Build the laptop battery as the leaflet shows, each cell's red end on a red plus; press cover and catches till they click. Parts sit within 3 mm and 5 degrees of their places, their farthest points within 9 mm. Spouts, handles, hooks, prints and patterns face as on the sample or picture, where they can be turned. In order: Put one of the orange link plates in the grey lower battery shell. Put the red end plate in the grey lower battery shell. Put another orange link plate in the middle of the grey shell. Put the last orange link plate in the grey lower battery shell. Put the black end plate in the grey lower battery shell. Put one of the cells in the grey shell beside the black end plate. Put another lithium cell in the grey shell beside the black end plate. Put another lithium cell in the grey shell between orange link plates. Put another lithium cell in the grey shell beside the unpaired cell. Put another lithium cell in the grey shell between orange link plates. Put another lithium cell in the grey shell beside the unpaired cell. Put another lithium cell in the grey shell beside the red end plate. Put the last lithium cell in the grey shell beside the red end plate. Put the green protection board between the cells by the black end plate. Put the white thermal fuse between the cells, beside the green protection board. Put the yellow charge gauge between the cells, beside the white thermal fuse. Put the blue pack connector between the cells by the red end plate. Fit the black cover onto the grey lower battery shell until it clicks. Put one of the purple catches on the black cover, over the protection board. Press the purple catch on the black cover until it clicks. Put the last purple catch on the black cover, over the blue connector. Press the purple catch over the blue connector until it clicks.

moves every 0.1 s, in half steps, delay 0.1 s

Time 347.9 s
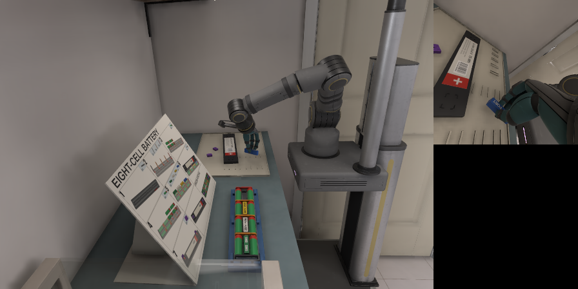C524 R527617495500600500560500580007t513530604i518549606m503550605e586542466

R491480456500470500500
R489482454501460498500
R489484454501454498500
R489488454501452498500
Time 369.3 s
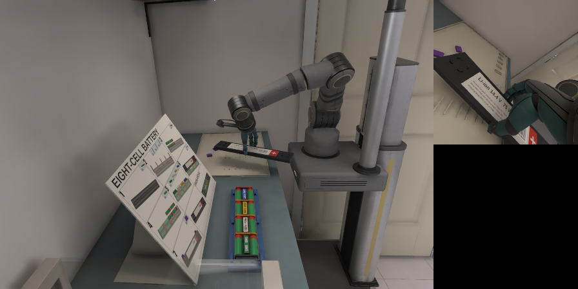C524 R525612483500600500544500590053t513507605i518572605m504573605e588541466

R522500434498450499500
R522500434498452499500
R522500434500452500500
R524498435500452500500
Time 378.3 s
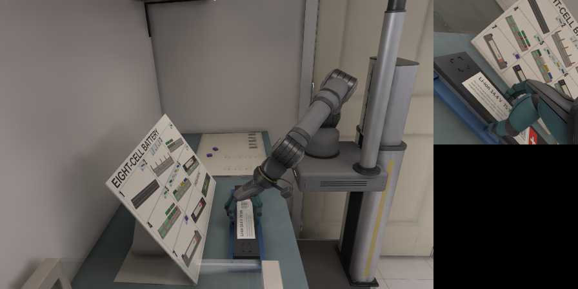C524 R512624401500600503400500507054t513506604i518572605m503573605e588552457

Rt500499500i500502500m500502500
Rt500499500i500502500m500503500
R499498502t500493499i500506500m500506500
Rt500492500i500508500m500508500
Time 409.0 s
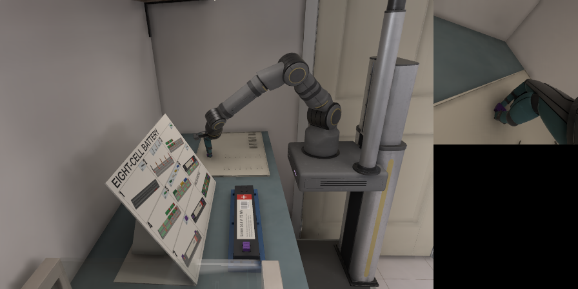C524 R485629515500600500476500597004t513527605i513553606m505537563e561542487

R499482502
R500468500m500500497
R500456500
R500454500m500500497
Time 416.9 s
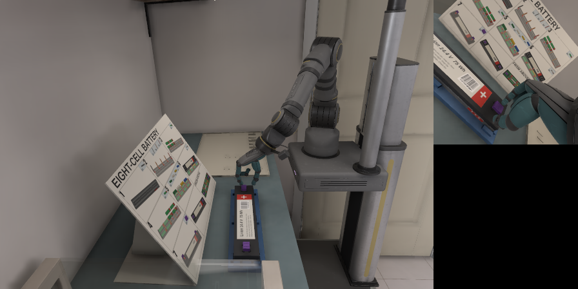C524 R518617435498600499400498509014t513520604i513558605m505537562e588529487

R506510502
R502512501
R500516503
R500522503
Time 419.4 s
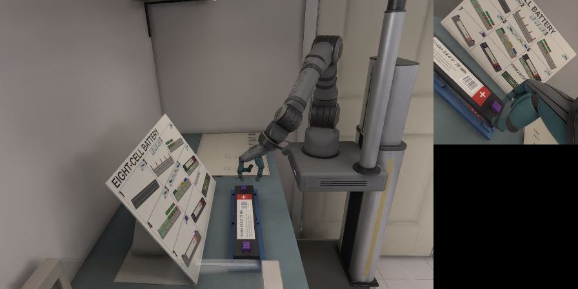C524 R519612435498600499400498509024t513514605i513565606m505537562e589528490

R542424534t500481499i500518498
R555436544t500486499i500513498
R558450546
R553464543t500497499
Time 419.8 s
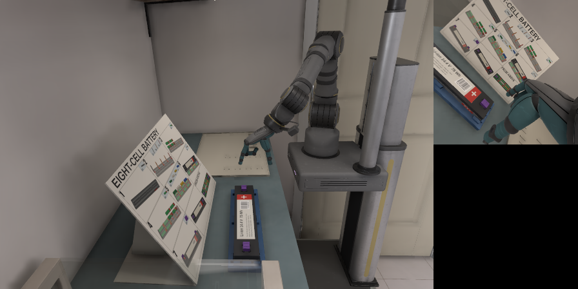C524 R525600440498600499400498509056t513493604i513586605m505537562e594525501

R545474537
R534482528
R524486521
R515492514
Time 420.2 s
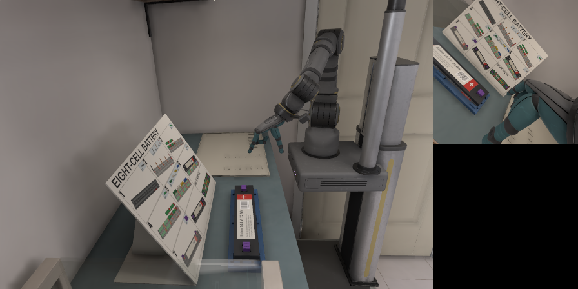C524 R533595446498600499400498509060t513490603i513588604m505537562e599524511

hold
hold
hold
hold
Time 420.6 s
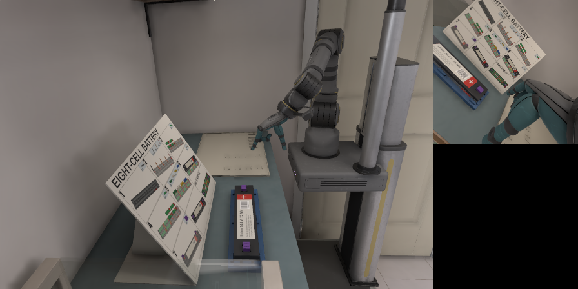C524 R535594447498600499400498509060t513490603i513588604m505537562e600525513

hold
hold
R496500502
hold
hold
R499500502
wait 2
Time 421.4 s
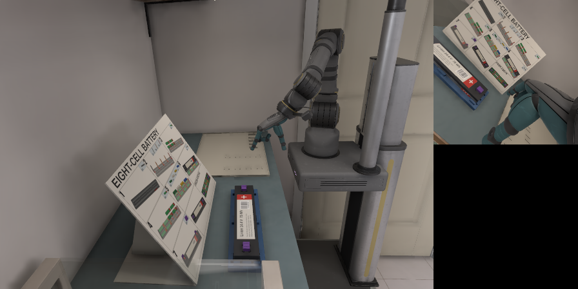C524 R535594447498600499400498509060t513490603i513588604m505537562e600525513

hold
hold
hold
hold
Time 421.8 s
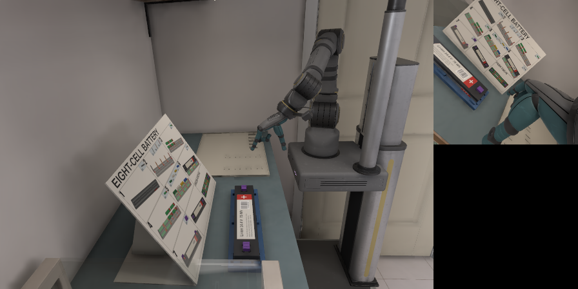C524 R535594447498600499400498509060t513490603i513588604m505537562e600525513

hold
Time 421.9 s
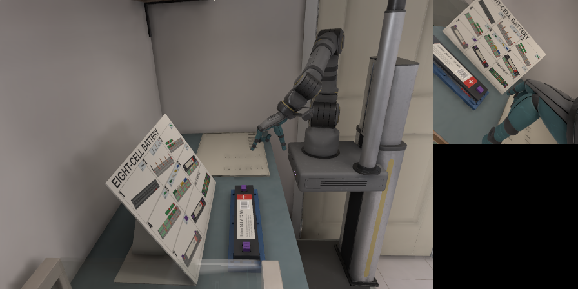C524 R535594447498600499400498509060t513490603i513588604m505537562e600525513

hold
hold
hold
hold
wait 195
done
